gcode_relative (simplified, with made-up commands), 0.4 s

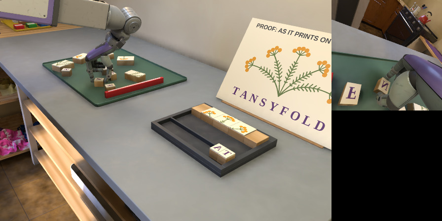R 547 89 29, 0 0 -100, -79 62 0, 16, tips 15 21 122, 16 67 123, 6 36 87, -9 31 78, -19 32 71. Base. Camera 99 -868 443, 55 70 -46, 79 -61 2

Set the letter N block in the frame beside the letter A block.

G91 G1 X-0.2 Y0.0 Z-2.0 A0.0 B0.0 C0.0 S0.0
M100 (thumb) 0.8 6.6 -1.9
M100 (index) 1.7 -11.5 -1.7
M100 (middle) 0.0 -2.2 -3.6
M100 (ring) -0.1 -1.0 -3.0
M100 (little) 1.9 -1.2 -4.6
